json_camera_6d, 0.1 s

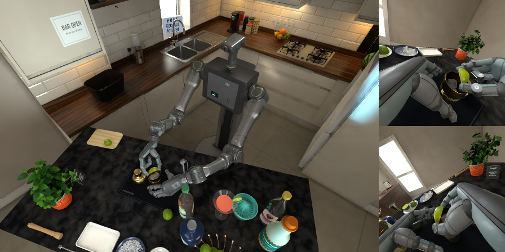R -203 247 1055, 37 93 -7, -89 33 -30, 33, tips 18 20 148, 18 90 149, 8 53 79, -12 49 71, -26 48 64. L -174 306 1078, -64 2 77, 62 -57 53, 114, tips 18 13 147, 25 -124 148, 5 -125 149, -15 -125 145, -33 -123 122. Camera 1097, -1 -68 -73
{"right": {"position": [-0.203, 0.247, 1.055], "rotation": [0.258, -0.178, -0.950, -0.892, 0.334, -0.304], "gripper": 0.033, "thumb": [0.018, 0.020, 0.148], "index": [0.018, 0.090, 0.149], "middle": [0.008, 0.053, 0.079], "ring": [-0.012, 0.049, 0.071], "little": [-0.026, 0.048, 0.064]}, "left": {"position": [-0.174, 0.306, 1.078], "rotation": [-0.450, -0.818, -0.358, 0.623, -0.574, 0.531], "gripper": 0.114, "thumb": [0.018, 0.013, 0.147], "index": [0.025, -0.124, 0.148], "middle": [0.005, -0.125, 0.149], "ring": [-0.015, -0.125, 0.145], "little": [-0.033, -0.123, 0.122]}}

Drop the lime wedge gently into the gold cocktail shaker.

{"right": {"position": [-0.200, 0.254, 1.060], "rotation": [0.257, -0.179, -0.950, -0.892, 0.335, -0.304], "gripper": 0.018, "thumb": [0.018, 0.025, 0.147], "index": [0.018, 0.084, 0.148], "middle": [0.008, 0.053, 0.079], "ring": [-0.012, 0.049, 0.070], "little": [-0.025, 0.048, 0.064]}, "left": {"position": [-0.174, 0.307, 1.079], "rotation": [-0.451, -0.818, -0.357, 0.622, -0.575, 0.531], "gripper": 0.114, "thumb": [0.018, 0.013, 0.147], "index": [0.025, -0.124, 0.148], "middle": [0.005, -0.124, 0.149], "ring": [-0.015, -0.125, 0.145], "little": [-0.033, -0.123, 0.122]}}
